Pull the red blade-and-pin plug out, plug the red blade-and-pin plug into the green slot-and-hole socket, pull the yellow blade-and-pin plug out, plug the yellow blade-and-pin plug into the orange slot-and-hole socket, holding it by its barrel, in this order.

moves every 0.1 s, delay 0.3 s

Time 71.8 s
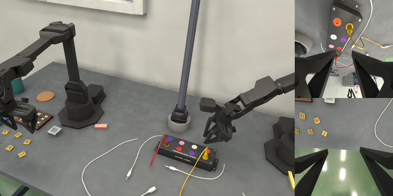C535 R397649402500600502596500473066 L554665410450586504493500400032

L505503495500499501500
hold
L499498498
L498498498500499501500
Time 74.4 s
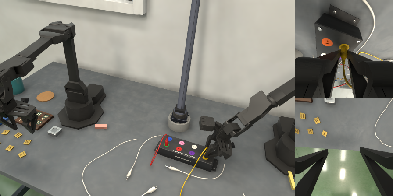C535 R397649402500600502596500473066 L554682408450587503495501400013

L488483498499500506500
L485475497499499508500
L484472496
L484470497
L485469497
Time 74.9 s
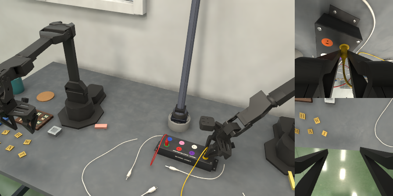C535 R397649402500600502596500473066 L554682408451587503495501400013

L487469498499499508500
L489470499499500506500
L493474499499500504500
L497482500
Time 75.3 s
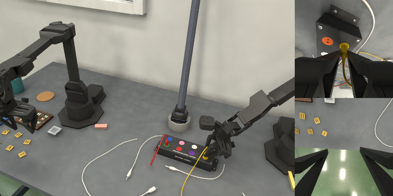C535 R397649402500600502596500473066 L554681408451587503495501400013

hold
hold
hold
hold
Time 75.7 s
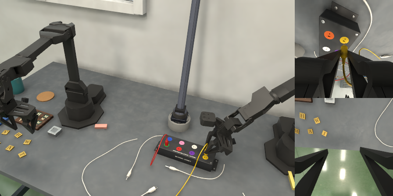C535 R397649402500600502596500473066 L554677408450587503495501400013

hold
L497487504500500503500
L501487509
L505488515500501504500
L508491519500501505500
L509495520500501505500
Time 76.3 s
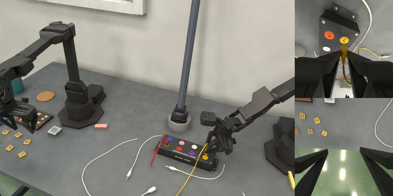C535 R397649402500600502596500473066 L554677408450587503496501400013

L507498518
L504501513
L502504509500501502500
L500503505
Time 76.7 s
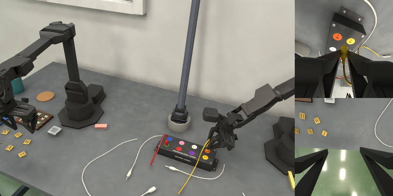C535 R397649402500600502596500473066 L557676412449586504496501400013

hold
hold
L498499502
hold
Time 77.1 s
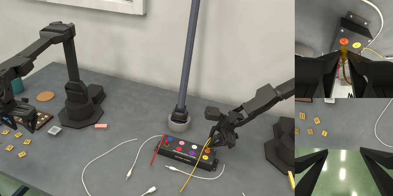C535 R397649402500600502596500473066 L558678415448585504495501400013

hold
L498499502
L498500503
L498501503
L498501503
L498501502
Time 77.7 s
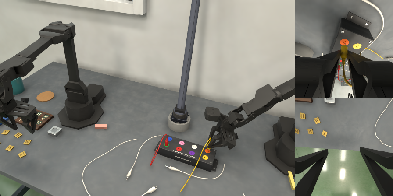C535 R397649402500600502596500473066 L558678416448585504495502400013

hold
hold
hold
L498498499
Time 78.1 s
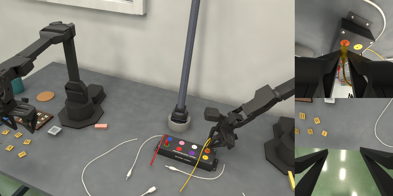C535 R397649402500600502596500473066 L558679416448585504495501400013

L498499498500500501500
L498499497
L498499497
L498500498
L499501500
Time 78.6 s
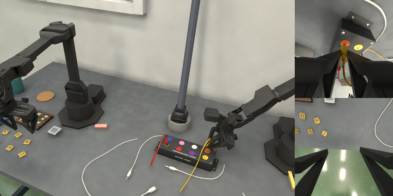C535 R397649402500600502596500473066 L558680416448585504494501400013

L501503500500500500500
L504505501500500499500
L504505501500500498500
hold
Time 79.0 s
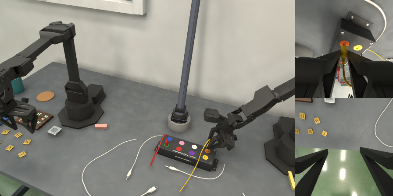C535 R397649402500600502596500473066 L558680416447585504495502400013

hold
hold
L503505500500500499500
L505509501500500498500
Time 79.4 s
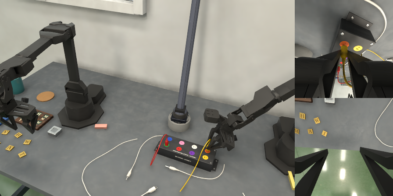C535 R397649402500600502596500473066 L558680416447585504495501400013

L507513501500500496500
L510516501501501495500
L512519502501501493500
L513520501
L514520501
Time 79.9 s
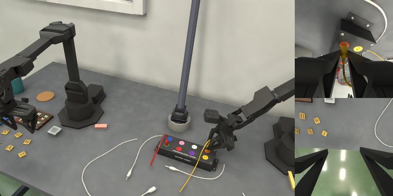C535 R397649402500600502596500473066 L558681416447585504495501400013

L513517501
L511514501500500495500
L507509501500500497500
L502502500500500500500
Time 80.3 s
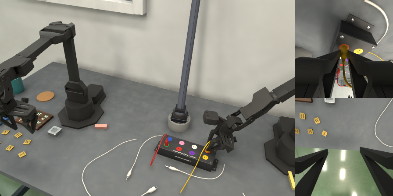C535 R397649402500600502596500473066 L558682416448585504495502400013

L498495499500500502500
L495488498500500504500
L494486498
hold
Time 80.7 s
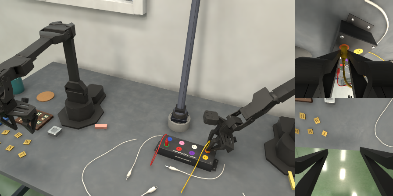C535 R397649402500600502596500473066 L558682416448585504495502400013

hold
L495489498500500504510
L496491499500500503519
L497493498
